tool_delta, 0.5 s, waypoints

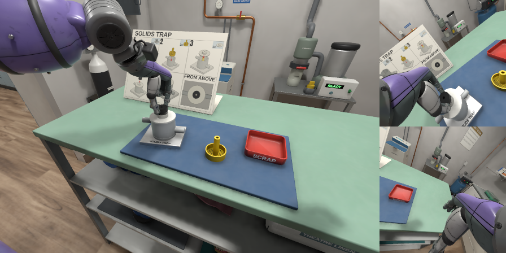R 249 109 97, 0 100 0, 73 0 68, 96, tips 15 -12 123, 21 106 124, 4 106 125, -13 107 122. L -77 212 410, 0 100 -1, -44 -1 -90, 15, tips 15 -25 124, 15 -66 126, 7 -44 66, -10 -41 58. Head 22 34. Camera 325, 0 56 83, 100 0 0

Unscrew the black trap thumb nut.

R500500500 L500500500501500378486t501492498i501510498m500499497r500499498
